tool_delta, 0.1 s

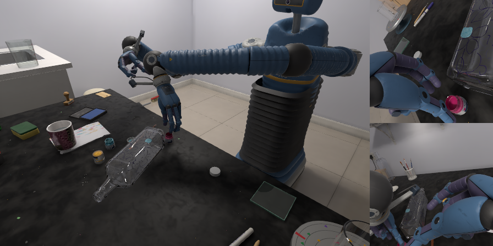R -182 237 811, 65 46 -61, -66 -8 -75, 40, tips 16 2 143, 15 81 142, 6 35 81, -9 31 70. L -66 389 648, 2 100 0, -52 1 85, 47, tips 15 -10 144, 24 -73 142, 6 -73 142, -9 -31 70. Camera 459, -1 50 86, 100 1 0

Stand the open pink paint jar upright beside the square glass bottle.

R500500500500500500499t500500500i500500500m500500500r500500500 L485481467500500500501t500500500i500500500m500500500r500500500
